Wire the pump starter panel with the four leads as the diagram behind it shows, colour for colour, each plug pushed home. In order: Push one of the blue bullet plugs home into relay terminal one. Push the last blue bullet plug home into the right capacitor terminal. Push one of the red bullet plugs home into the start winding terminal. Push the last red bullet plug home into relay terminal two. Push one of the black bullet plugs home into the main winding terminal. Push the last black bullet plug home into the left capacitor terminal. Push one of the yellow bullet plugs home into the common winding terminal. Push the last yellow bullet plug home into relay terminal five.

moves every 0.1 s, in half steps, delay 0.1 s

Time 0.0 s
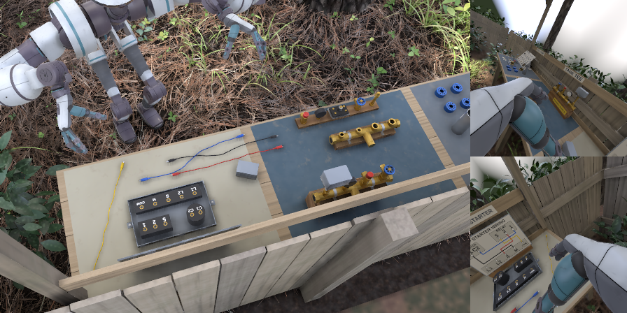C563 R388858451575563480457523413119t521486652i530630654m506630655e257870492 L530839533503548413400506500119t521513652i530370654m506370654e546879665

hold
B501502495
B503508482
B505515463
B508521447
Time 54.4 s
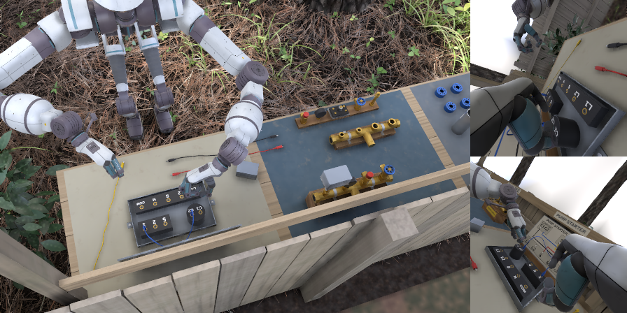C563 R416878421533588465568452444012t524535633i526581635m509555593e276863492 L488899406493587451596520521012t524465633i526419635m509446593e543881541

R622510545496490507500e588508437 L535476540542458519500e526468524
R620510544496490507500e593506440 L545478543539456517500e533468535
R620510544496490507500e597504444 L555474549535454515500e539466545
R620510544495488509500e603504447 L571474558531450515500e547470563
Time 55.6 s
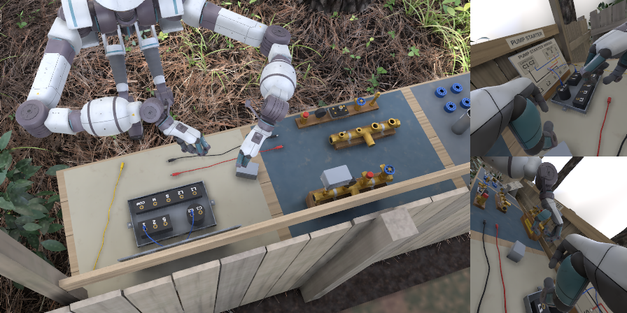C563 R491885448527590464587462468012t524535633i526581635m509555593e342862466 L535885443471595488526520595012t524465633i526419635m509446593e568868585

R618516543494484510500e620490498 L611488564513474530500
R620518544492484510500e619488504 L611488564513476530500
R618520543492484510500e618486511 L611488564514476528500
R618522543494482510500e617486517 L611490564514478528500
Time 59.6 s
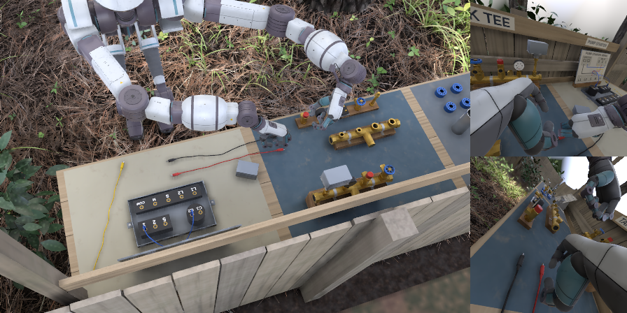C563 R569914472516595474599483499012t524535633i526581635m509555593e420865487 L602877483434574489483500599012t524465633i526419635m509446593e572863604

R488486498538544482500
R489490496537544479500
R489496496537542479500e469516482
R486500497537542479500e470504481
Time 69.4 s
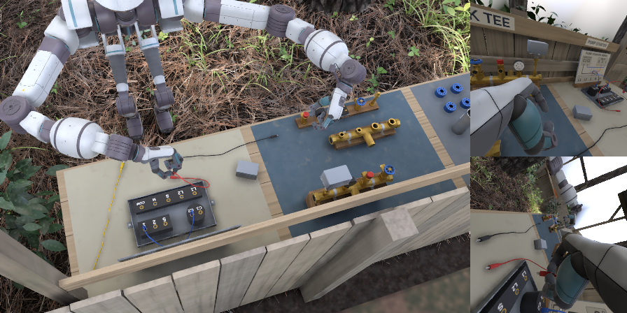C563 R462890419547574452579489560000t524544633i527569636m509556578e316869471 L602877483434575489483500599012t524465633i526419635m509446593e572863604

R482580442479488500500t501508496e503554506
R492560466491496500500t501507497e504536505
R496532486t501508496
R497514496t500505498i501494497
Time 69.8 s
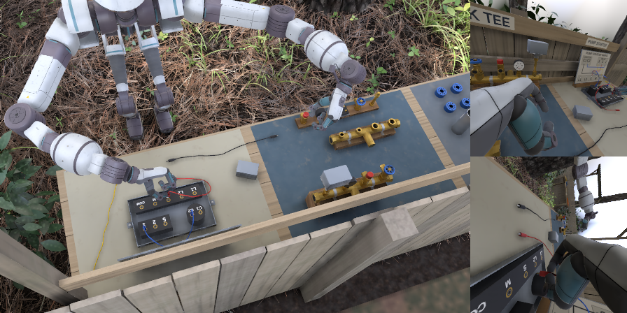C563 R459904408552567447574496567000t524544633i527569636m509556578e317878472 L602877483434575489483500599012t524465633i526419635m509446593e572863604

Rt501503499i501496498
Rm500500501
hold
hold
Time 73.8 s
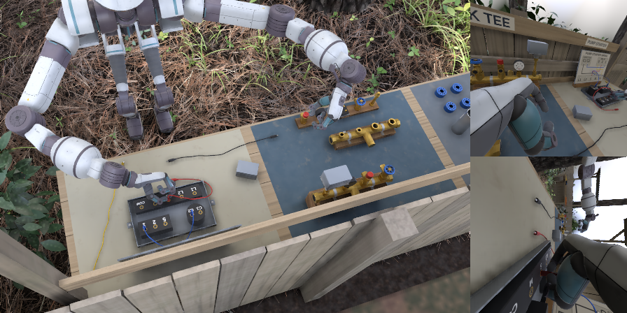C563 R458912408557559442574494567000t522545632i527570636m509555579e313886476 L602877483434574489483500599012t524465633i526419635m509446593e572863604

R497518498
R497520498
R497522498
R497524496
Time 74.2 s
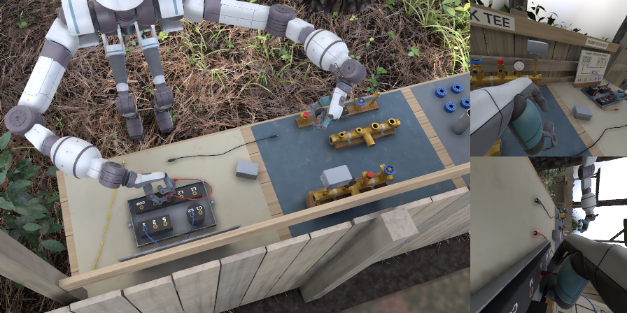C563 R458912408557558442574494567000t522545632i527570636m509555579e313886476 L602877483434574489483500599012t524465633i526419635m509446593e572863604

hold
R497526496
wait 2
R497518498t503513494i503486492
R498512499t501500500i500499500 L497504494
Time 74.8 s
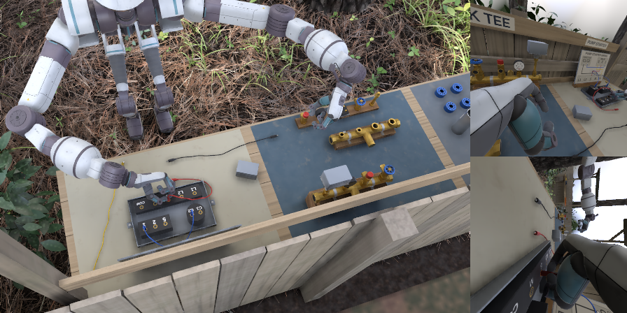C563 R458912408557558442574494567000t522545632i527570636m509555579e313887476 L602877484434574489483500599012t524465633i526419635m509446593e572863604

R501506498t500499500i500501500 L471504486498504495500
R501500498 L442506477495510488500
R501494498t500499500i500501500 L409508466493514484500
Rt500498500i500501500 L391510458490518481500
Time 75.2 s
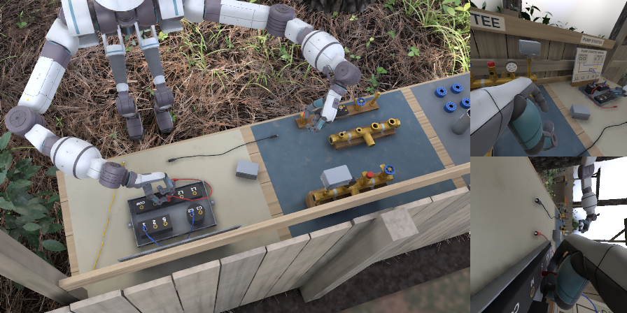C563 R458912408557559443574494567000t522544632i527571637m509555579e313886476 L592879479439579490489504599012t524465633i526419635m509446593e572864606

Rt500494500i499505500m500500501 L381512454489520478500e500502504
R496498503t501490500i498511498m500499506 L381512454489520478500
R480490519502500501500i499510499m500500507 L381512454489522478500
R464478535506502501500t501496501i499505499m500500507 L379514453490524476500
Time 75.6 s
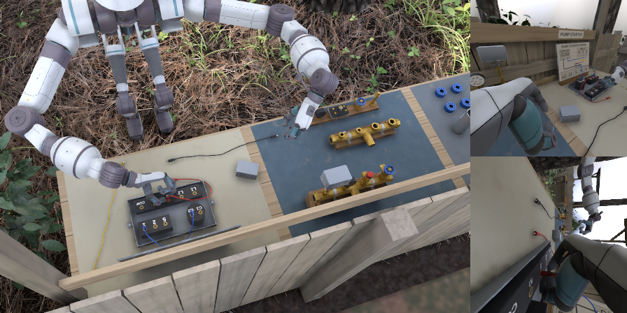C563 R457911409557559443574494567012t523535632i526581635m509555584e311886476 L568881469451587493505511599012t524465633i526419635m509446593e572866605

R463474537522514501500t501500501m500500507e453464510 L378514455490524476500e495506463
R467478530540526502500i500499500m500499506e466454504 L380514456490524476500e494504458
R476480523548532504500m500500505e475450500 L383516455491524479500e491506449
R478484522551534503500e479454500 L384520454491526479500e489510441
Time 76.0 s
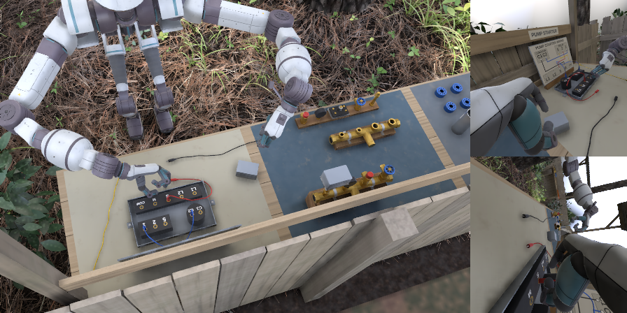C563 R449907416547573450583481552012t524535633i526581635m509554592e303877477 L543885460466594494525515596012t524465633i526419635m509446593e570867596

R478482520551536503500m500500501e481452501 L384520454492528477500e486510435
R475480520548536504500e481452501 L383520455492530477500e481508428
R475478520545538505500e483450502 L382520457492530477500
R475482520545542505500e482450504 L385522456491532479500
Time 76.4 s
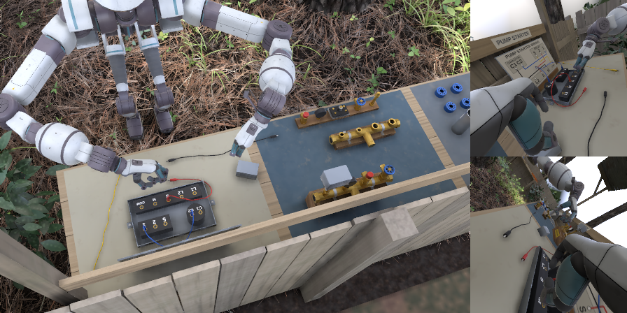C563 R444904421534588467594471520012t524535633i526581635m509554593e299867478 L520889450481598495547514587012t524465633i526419635m509446593e567869581

R477480521543544505500e481450505 L385526456493534480500
R475482520541546505500e476452510 L386530455494536483500
R472482521537548503500 L385532456492540486500
R470482525535552499500 L388534458488542489500
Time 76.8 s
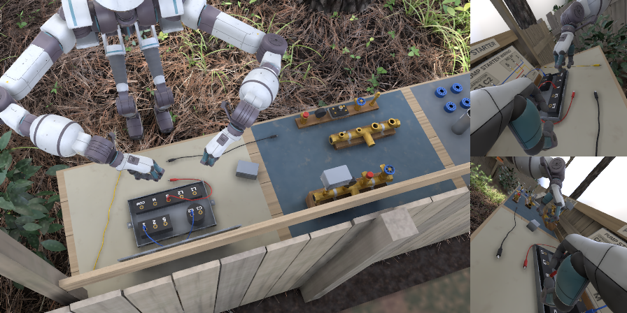C563 R438900426524596485594473480012t524535633i526581635m509554593e295857480 L496895441492599493569511571012t524465633i526419635m509446593e559871563

R471482527531552494500 L393538461482546488500
R468484528528552491500 L401540463476548486500e460528441
R467486530529552484500 L415544471470546483500e467526456
R466490529530550480500 L435544477465544481500e475524470
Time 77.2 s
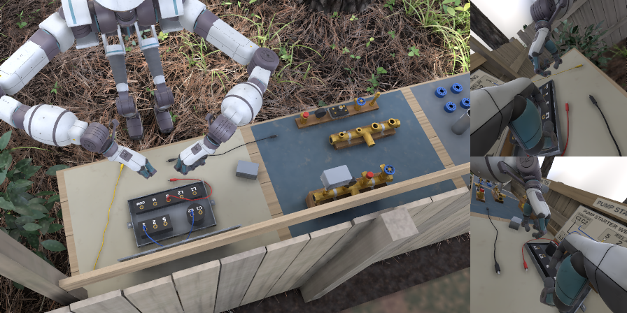C563 R432897432528596497578476442012t524535633i526581635m509554593e287855484 L476903433498598479590511543012t524465633i526419635m509446593e551877550

R466494529531546476500 L450542486464542478500
R467498530535544474500 L462542490465538476500
R466502532538542473500 L476538494474528481500
R465502531538538473500 L489534496484516487500
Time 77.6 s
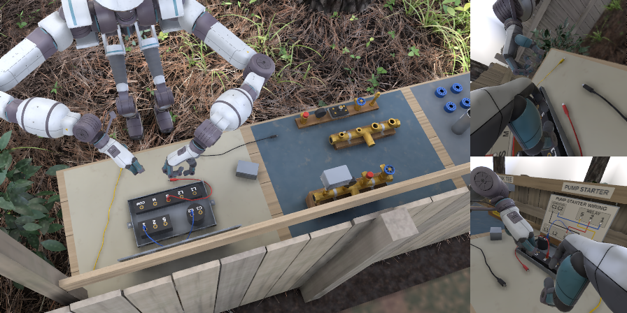C563 R426896439546589508550481416012t524535633i526581635m509554593e277859491 L468912429505590457599502516012t524465633i526419635m509446593e548882548

R464506532541536472500e452514542 L496520500492508493500
R464508532540532474500 L497510501
R465508533529522482500
R468508533515510490500
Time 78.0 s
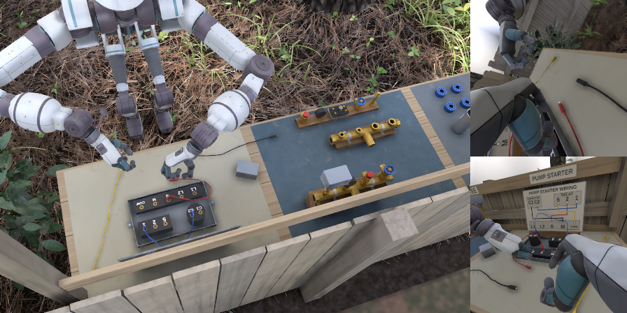C563 R419897446563576517529498404012t524535633i526581635m509554593e267862500 L467914429506588453599500512012t524465633i526419635m509446593e548883548

R479504521506504497500
R491502509
hold
hold
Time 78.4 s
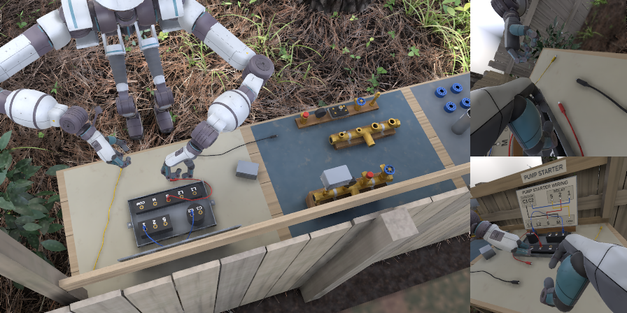C563 R416897449564574518527500404012t524535633i526581635m509554593e264862503 L467914429506588453599500512012t524465633i526419635m509446593e548883548

hold
L500500500
L500502500
L499514497
R500502500 L499528493
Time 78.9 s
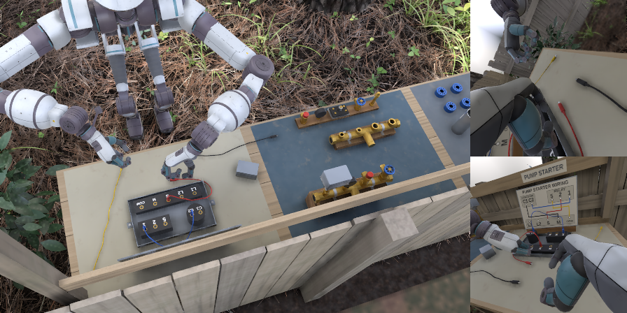C563 R416897449564574518527500404012t524535633i526581635m509554593e264862503 L467915429506588453599500512012t524465633i526419635m509446593e547884548

L498536492
L496536491
L496534495
L498530499
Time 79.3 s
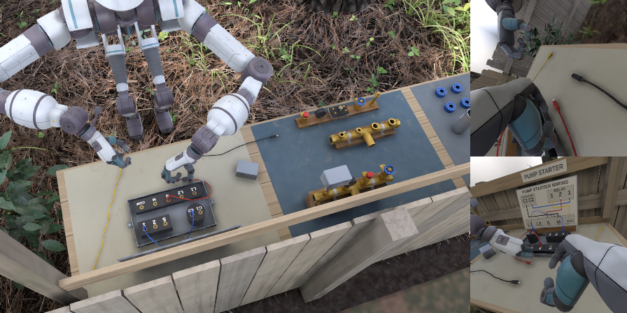C563 R416898449564574518527500404012t524535633i526581635m509554593e264862503 L466923427506588454599500512012t524465633i526419635m509446593e546888548

L500524504
L500518509
L499510518e511498513
L497504526
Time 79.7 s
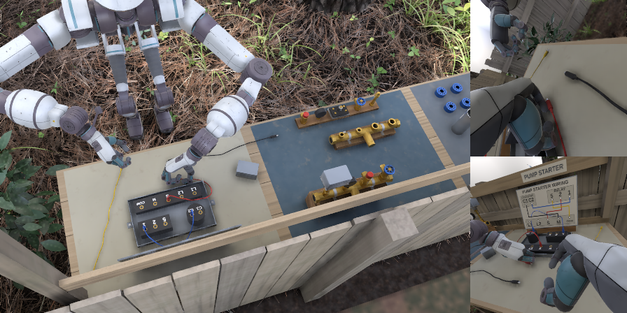C563 R416898449564574518527500404012t524535633i526581635m509554593e264862503 L466926429506588453599500512012t524465633i526419635m509446593e547889549

L497502530
L497502530
L497502530
L496502528
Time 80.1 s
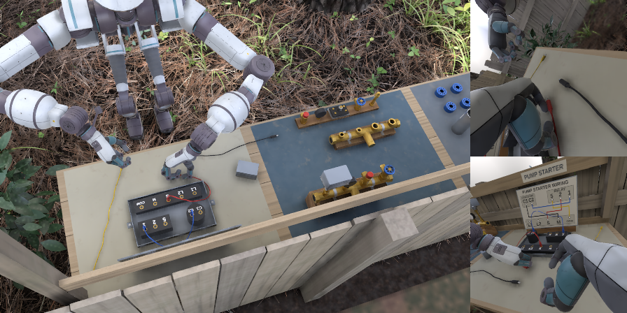C563 R416898449564574518527500404012t524535633i526581635m509554593e264862503 L466926435506588453599500512012t524465633i526419635m509446593e550889553

L499500518
L501496507
L502480501504494505500
L502462501508486511500
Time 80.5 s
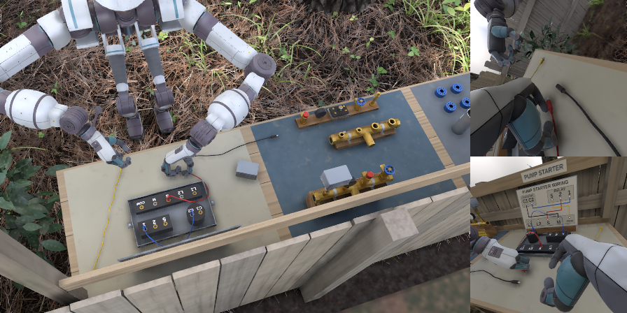C563 R416898449564574518527500404012t524535633i526581635m509554593e264862503 L465925438505589454599501514012t524465633i526419635m509446593e551889555

L503456502516474520500
L507462504523464529500e510486508
L510468506525458532500
L512474507525458532500
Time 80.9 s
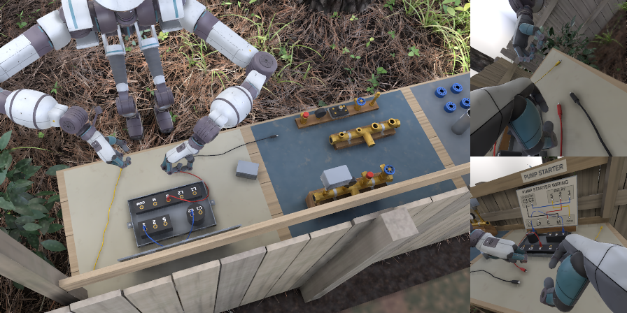C563 R416898449564574518527500404012t524535633i526581635m509554593e264863503 L466917439498595468592515537012t524465633i526419635m509446593e553886557

L510480510527458533500
L510486510527458533500
L512490511525458532500
L514494512525458532500
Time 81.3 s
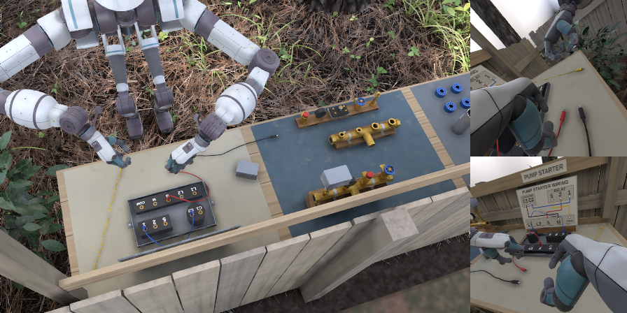C563 R416898449564574518527500404012t524535633i526581635m509554593e264863503 L468914442482597483571524566012t524465633i526419635m509446593e555887561

L513498514525456532500e517500535
L513504514525456532500e516500537
L511508513525458532500e515504536
L511512513527458533500
